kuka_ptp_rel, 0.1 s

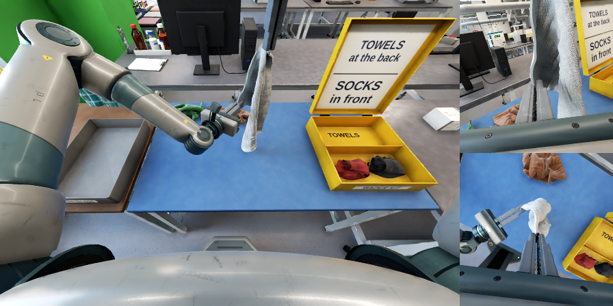R joints 133 21 -116 82 -49 88 31, 617 -108 486, 1 2 -100, 35 -93 -2, 5. L joints 100 20 -129 129 -14 -77 -59, 637 -38 274, 85 -50 -16, -51 -86 -2, 3. Torso joints 741. Base. Head 0 54. Camera 129 0 656, 58 0 -82, 0 -100 0

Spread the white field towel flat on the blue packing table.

R: PTP_REL {A1 -0.36, A2 0.31, A3 0.43, A4 0.00, A5 -0.13, A6 0.09, A7 -1.63}
R: GRIP(4.0)
L: PTP_REL {A1 1.60, A2 1.43, A3 -0.59, A4 0.33, A5 0.23, A6 3.59, A7 -0.09}
L: GRIP(0.8)
